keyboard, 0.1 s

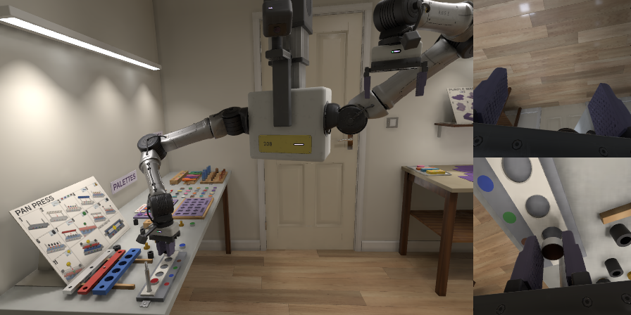R -276 495 860, 0 100 0, -95 0 30, 25. L 366 -14 631, 0 100 0, -90 0 44, 94. Base. Camera 1333, -1 19 98, 100 5 0

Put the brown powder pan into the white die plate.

R> x3
